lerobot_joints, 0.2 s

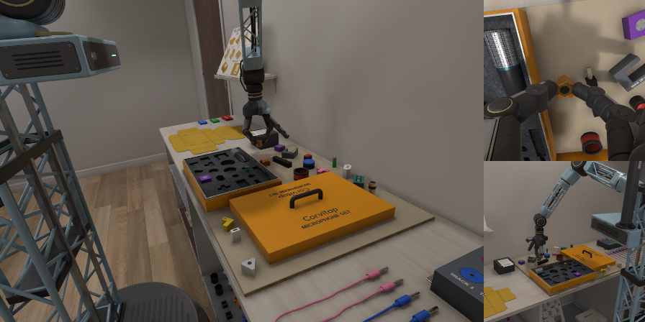R joints -8 71 30 95 115 -32 -101, 640 341 867, 2 1 -100, 100 1 3, 18, tips 0 -22 176, 30 119 162, 0 20 178, -30 116 164. Torso joints 758. Base. Camera 353 -745 1242, 17 91 -39, 97 -22 -9
{"j1.pos": -8.2, "j2.pos": 71.4, "j3.pos": 30.1, "j4.pos": 95.1, "j5.pos": 114.8, "j6.pos": -31.6, "j7.pos": -101.3, "grip.pos": 12, "thumb_x.pos": 0.0, "thumb_y.pos": -21.5, "thumb_z.pos": 175.7, "index_x.pos": 30.3, "index_y.pos": 118.9, "index_z.pos": 162.2, "middle_x.pos": 0.0, "middle_y.pos": 20.0, "middle_z.pos": 178.4, "ring_x.pos": -30.3, "ring_y.pos": 116.1, "ring_z.pos": 164.5, "t1.pos": 758.4, "forward.pos": 0.0, "left.pos": 0.0, "turn_left.pos": 0.0}

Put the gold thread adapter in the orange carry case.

{"j1.pos": -9.0, "j2.pos": 66.6, "j3.pos": 24.1, "j4.pos": 103.9, "j5.pos": 114.1, "j6.pos": -24.7, "j7.pos": -83.6, "grip.pos": 2, "thumb_x.pos": 0.0, "thumb_y.pos": -18.8, "thumb_z.pos": 175.0, "index_x.pos": 30.3, "index_y.pos": 118.6, "index_z.pos": 162.7, "middle_x.pos": 0.0, "middle_y.pos": 15.7, "middle_z.pos": 177.1, "ring_x.pos": -30.3, "ring_y.pos": 118.2, "ring_z.pos": 163.0, "t1.pos": 757.2, "forward.pos": 0.1, "left.pos": 0.0, "turn_left.pos": 0.0}
